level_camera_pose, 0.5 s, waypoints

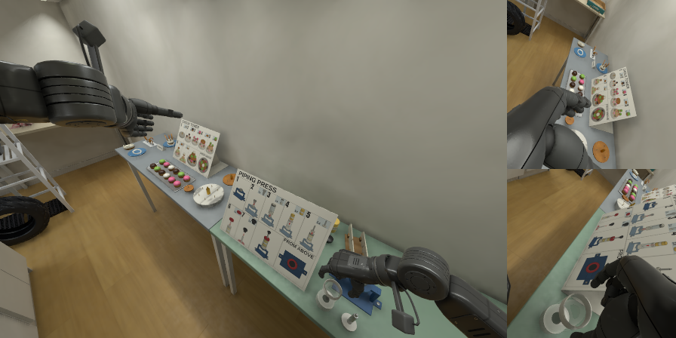R 237 550 201, 0 100 0, -80 0 60, 44, tips 15 6 125, 15 87 126, 6 43 74, -10 40 66, -21 39 59. L -243 151 446, 46 43 78, 89 -23 -39, 96, tips 15 12 123, 21 -106 124, 4 -106 125, -13 -107 122, -28 -104 102. Base. Head 6 36. Camera 694, 0 58 81, 100 0 0
R559637300500600500420500560044t500500500i500500500m500500500r500500500l500500500 L439538362546543578589477461096t500500500i500500500m500500500r500500500l500500500 B500500500 E500500

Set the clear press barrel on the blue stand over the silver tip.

R559644300500600500420500560041t500503500i500496500m500500499r500499500
